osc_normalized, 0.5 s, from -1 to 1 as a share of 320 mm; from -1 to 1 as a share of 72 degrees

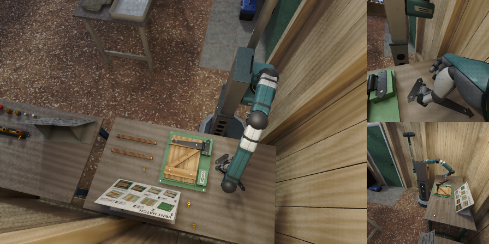R -57 -467 972, -36 34 -87, 69 72 0, 31, tips 16 16 107, 16 78 108, 7 44 74. Base. Camera -248 -762 2198, -10 37 -92, 97 23 -1

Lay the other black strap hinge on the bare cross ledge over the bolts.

[0.001, 0.001, 0.000, 0.000, 0.000, 0.000, 0.37, 0.000, 0.000, 0.000, 0.000, 0.000, 0.000, 0.000, 0.000, 0.000, 0.127, -0.001, -0.007]
